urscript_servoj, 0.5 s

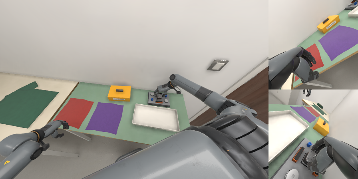R joints 5 62 -18 85 97 -59 -68, 477 -421 67, -2 -1 -100, 50 87 -1, 36, tips 17 21 123, 26 74 124, 6 74 124, -13 42 57. L joints -21 74 -16 125 46 -34 14, 429 333 131, 0 0 -100, -90 43 0, 24, tips 17 -26 123, 25 -67 124, 6 -67 124, -13 -41 66. Torso joints 771. Base. Camera 121 -28 740, 59 -23 -78, -36 -93 0
servoj([0.0814, 1.0747, -0.3134, 1.4834, 1.6891, -1.0271, -1.1900]) # right
rq_move(159) # right
set_thumb([0.017, 0.021, 0.123]) # right
set_index([0.026, 0.074, 0.124]) # right
set_middle([0.006, 0.074, 0.124]) # right
set_ring([-0.013, 0.042, 0.057]) # right
servoj([-0.3689, 1.2857, -0.2771, 2.1752, 0.8103, -0.5964, 0.2492]) # left
rq_move(190) # left
set_thumb([0.017, -0.026, 0.123]) # left
set_index([0.025, -0.067, 0.124]) # left
set_middle([0.006, -0.067, 0.124]) # left
set_ring([-0.013, -0.041, 0.066]) # left
set_torso([0.771])
set_base([0.000, 0.000, 0.0000])

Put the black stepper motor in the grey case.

servoj([0.0914, 1.0526, -0.3250, 1.4524, 1.6818, -1.0238, -1.2111]) # right
rq_move(198) # right
set_thumb([0.020, 0.049, 0.115]) # right
set_index([0.025, 0.059, 0.121]) # right
set_middle([0.006, 0.060, 0.120]) # right
servoj([-0.3703, 1.2862, -0.2764, 2.1753, 0.8106, -0.5952, 0.2489]) # left
rq_move(189) # left
set_base([0.000, 0.000, 0.0002])
